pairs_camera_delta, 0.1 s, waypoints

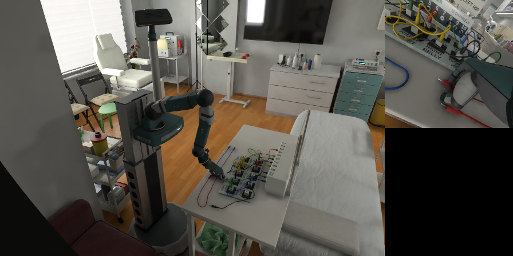R 164 324 1592, 13 78 61, 83 25 -50, 3, tips 18 33 105, 19 58 107, 7 44 69. Base. Camera 1915, -3 -87 -49

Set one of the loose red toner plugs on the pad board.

position x=+0 y=+1 z=+3 rotation rx=+7.3 ry=+12.2 rz=+0.1 grip=+1 thumb thumb_x=+0 thumb_y=+0 thumb_z=+1 index index_x=+0 index_y=+0 index_z=+1 middle middle_x=+0 middle_y=+0 middle_z=+0 | base forward=+0 left=+0 turn_left=+0.0
